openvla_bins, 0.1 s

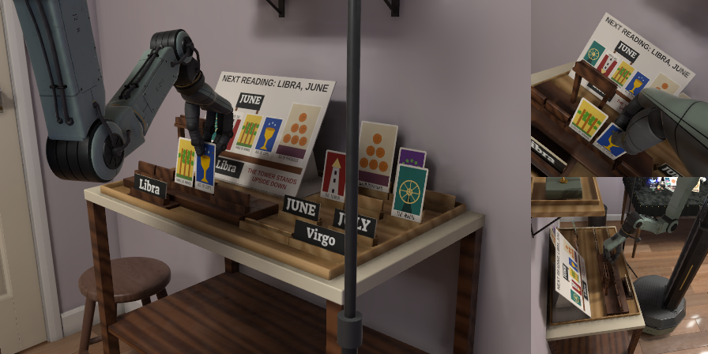R -142 -67 1380, -8 95 31, 65 -19 74, 0, tips 19 47 148, 28 63 150, 5 62 149, -16 60 145. Base. Camera 1272, -3 -96 -27

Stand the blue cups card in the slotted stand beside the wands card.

128 129 128 128 128 128 1 128 126 129 128 128 128 128 128 128 128 128 128 128 128 128
